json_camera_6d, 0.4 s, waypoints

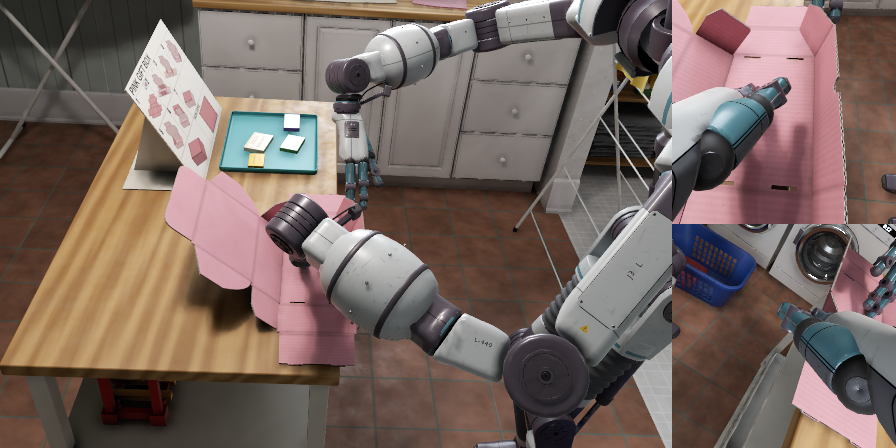R 40 -107 1619, -6 70 71, 4 72 -70, 35, tips 73 128 92, 37 177 120, 7 190 126. L 3 131 1296, 42 78 45, 39 29 -87, 35, tips 73 -128 91, 37 -177 119, 6 -189 126. Base. Camera 1772, 6 -79 -61
{"right": {"position": [0.040, -0.107, 1.619], "rotation": [0.997, 0.011, 0.074, 0.044, 0.716, -0.697], "gripper": 0.035, "thumb": [0.073, 0.128, 0.092], "index": [0.037, 0.177, 0.120], "middle": [0.007, 0.190, 0.126]}, "left": {"position": [0.003, 0.131, 1.296], "rotation": [0.818, -0.545, 0.184, 0.392, 0.295, -0.872], "gripper": 0.035, "thumb": [0.073, -0.128, 0.091], "index": [0.037, -0.177, 0.119], "middle": [0.006, -0.189, 0.126]}, "base": [0.000, 0.000, 0.000]}

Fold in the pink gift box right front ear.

{"right": {"position": [-0.012, -0.097, 1.582], "rotation": [0.981, -0.070, 0.182, 0.174, 0.740, -0.650], "gripper": 0.036, "thumb": [0.072, 0.128, 0.092], "index": [0.037, 0.177, 0.119], "middle": [0.006, 0.189, 0.126]}, "left": {"position": [0.005, 0.140, 1.299], "rotation": [0.801, -0.566, 0.195, 0.375, 0.221, -0.900], "gripper": 0.019, "thumb": [0.073, -0.129, 0.092], "index": [0.037, -0.178, 0.119], "middle": [0.000, -0.177, 0.137]}, "base": [0.000, 0.000, 0.000]}
